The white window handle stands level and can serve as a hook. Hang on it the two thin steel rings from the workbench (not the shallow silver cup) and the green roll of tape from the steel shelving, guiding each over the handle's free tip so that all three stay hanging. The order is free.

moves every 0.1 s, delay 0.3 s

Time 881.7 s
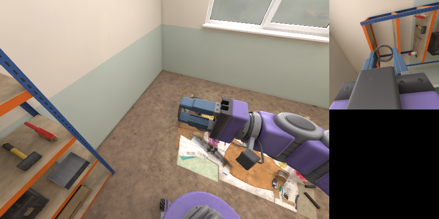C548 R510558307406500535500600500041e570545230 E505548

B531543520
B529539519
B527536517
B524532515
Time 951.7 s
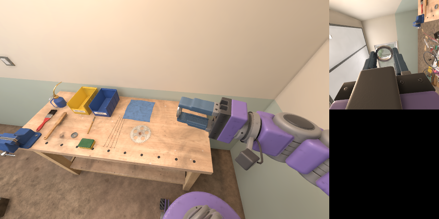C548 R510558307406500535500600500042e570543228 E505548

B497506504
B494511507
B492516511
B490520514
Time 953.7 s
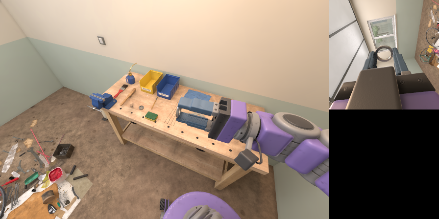C548 R509558307406500535500600501042e566543227 E505548

B463566548
B463566548
B463566548
B463565548
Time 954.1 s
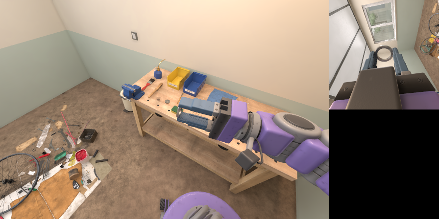C548 R509558307406500535500600501042e569543228 E505548

B463564548
B463563547
B464563546
B465562546
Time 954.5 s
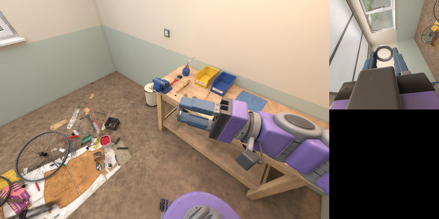C548 R510557307406500535500600501042e567543227 E505548

B466561545
B467559543
B468557542
B469554541
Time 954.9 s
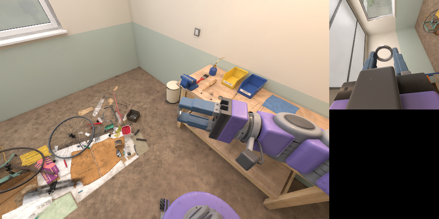C548 R510558307406500535500600501042e567543227 E505548

B471552538
B473549535
B474546534
B476542531
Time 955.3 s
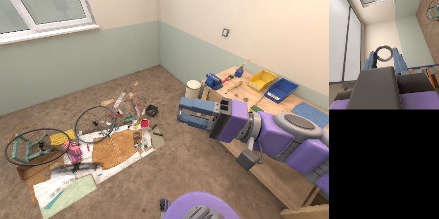C548 R510557307406500535500600501042e568543227 E505548

B479539529
B481535526
B483532523
B484529521
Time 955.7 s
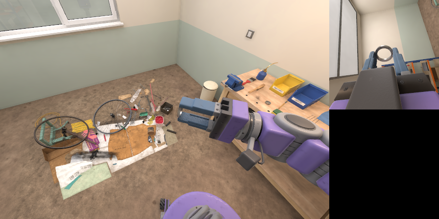C548 R510557307406500535500600501042e569543228 E505548

B487524518
B490520514
B492516511
B494511509
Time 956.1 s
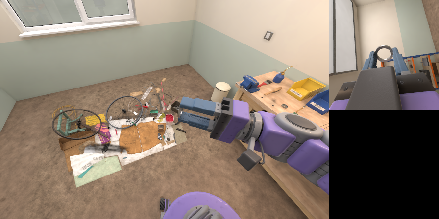C548 R510557307406500535500600501042e570543228 E505548

B496507506
hold
B500502501
B502505502
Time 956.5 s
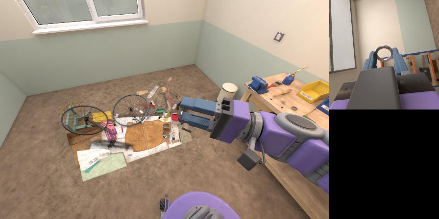C548 R511557307406500535500600501042e572543228 E505548

B504510504
B505514507
B506519509
B508522511
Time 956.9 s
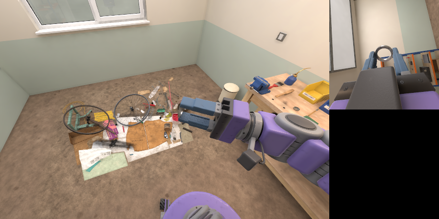C548 R510557307406500535500600501042e568543229 E505548

B509526513
B510529514
B511533516
B513537518
